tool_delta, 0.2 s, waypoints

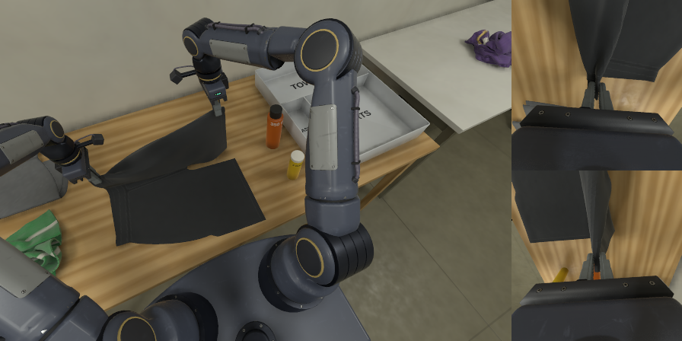R -122 526 537, 1 100 -1, -43 1 90, 11. L -508 644 355, 0 100 0, 43 0 -90, 8. Base. Head -25 59. Camera 775, 0 86 51, 100 0 0

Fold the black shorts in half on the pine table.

R503511499500500500495 L496490500500500500501 B491497500
